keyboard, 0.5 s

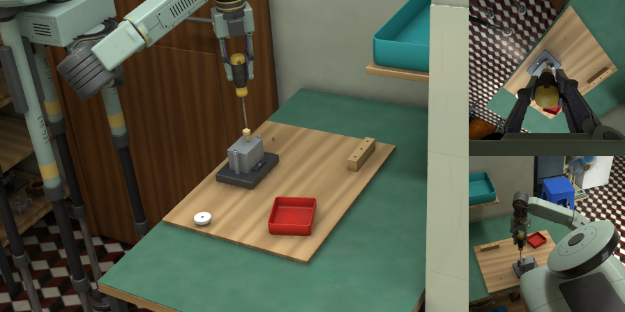R -76 748 1592, 0 100 0, 98 0 20, 31. Base. Camera 1008, -6 52 85, 99 11 0

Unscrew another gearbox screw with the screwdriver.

> d2 w1 q63 x31
